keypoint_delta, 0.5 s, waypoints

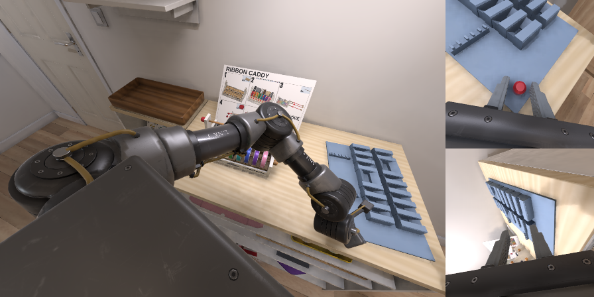R 643 522 54, -7 46 88, -17 87 -47, 36. L 427 598 160, 69 71 15, 22 0 -98, 37. Base. Head 40 50. Camera 625, 0 77 64, 100 0 0

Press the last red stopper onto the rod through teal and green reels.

R500500500500500500500500500 L499503499496500524507500475 B500500500 E500500
